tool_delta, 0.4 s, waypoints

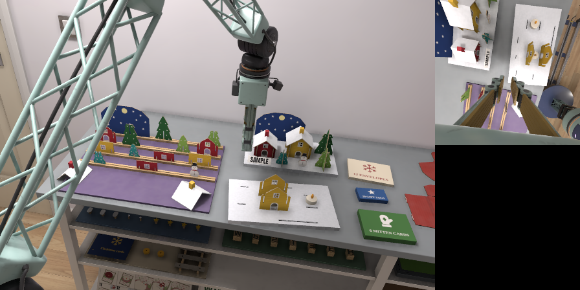R 133 689 1016, 1 100 -1, -8 -1 -100, 22. Camera 857, 3 57 82, 100 -5 0

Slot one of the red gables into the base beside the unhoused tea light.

R376401519500499507500
